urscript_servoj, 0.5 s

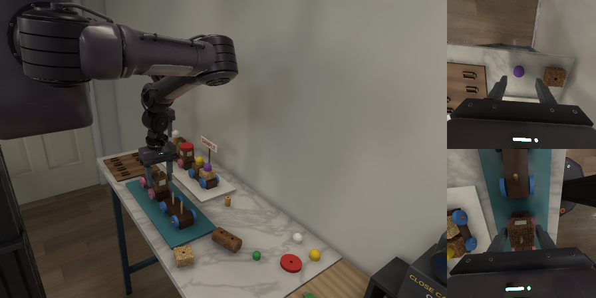R joints 85 -1 -119 97 -62 -9 96, 331 46 79, 0 0 -100, -100 -1 0, 59. L joints 81 54 -114 72 -58 4 22, 503 409 64, 1 0 -100, 100 3 0, 59. Torso joints 855. Base. Camera 10 -756 604, 53 73 -43, 82 -57 4
servoj([1.4760, -0.0121, -2.0714, 1.6898, -1.0868, -0.1558, 1.6787]) # right
rq_move(118) # right
servoj([1.4082, 0.9472, -1.9846, 1.2583, -1.0123, 0.0664, 0.3794]) # left
rq_move(118) # left
set_torso([0.855])
set_base([0.000, 0.000, 0.0000])

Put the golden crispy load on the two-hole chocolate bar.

servoj([1.5544, 0.0646, -1.9840, 1.8228, -1.1696, -0.1174, 1.7606]) # right
servoj([1.3721, 0.9452, -1.9220, 1.2268, -1.0372, 0.0668, 0.5854]) # left
set_base([0.000, 0.000, -0.0004])
